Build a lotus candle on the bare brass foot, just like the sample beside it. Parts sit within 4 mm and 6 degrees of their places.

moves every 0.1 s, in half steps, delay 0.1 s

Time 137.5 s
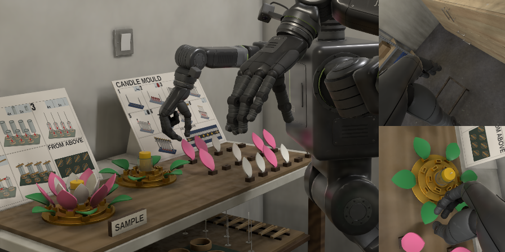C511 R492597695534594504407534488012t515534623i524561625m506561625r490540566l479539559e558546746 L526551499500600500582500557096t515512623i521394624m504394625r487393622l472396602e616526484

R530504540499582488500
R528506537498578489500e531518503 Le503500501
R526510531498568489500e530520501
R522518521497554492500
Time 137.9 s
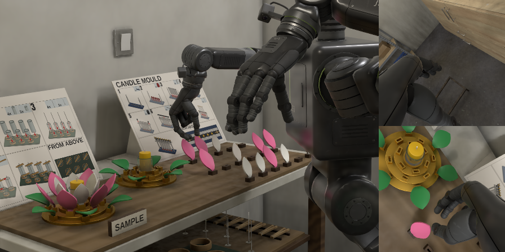C511 R498598702537591481418541539015t515532624i524562626m506562626r490540566l479539560e565549747 L526551499500600500582500557096t515512623i521394624m504394625r487393622l472396602e616526484

R521526512498538494500
R516528501499520496500
R509524496
R504514495
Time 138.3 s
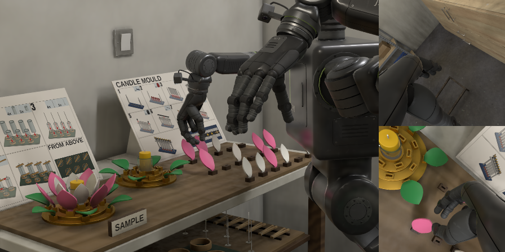C511 R502603704535589471431545557015t515532624i524562626m506562626r490540566l479539560e569551747 L526551499500600500582500557096t515512623i521394624m504394625r487393622l472396602e616526484

R501504497500500500500
hold
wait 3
R496500501
R494500499
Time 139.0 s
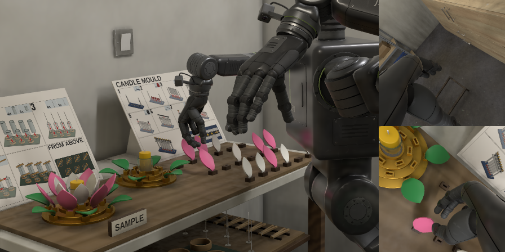C511 R503604703535589472431545557015t515532624i524562626m506562626r490540566l479539560e569552747 L526551499500600500582500557096t515512623i521394624m504394625r487393622l472396602e616526484

hold
hold
hold
R498502497503500498500
R498508494505500497500
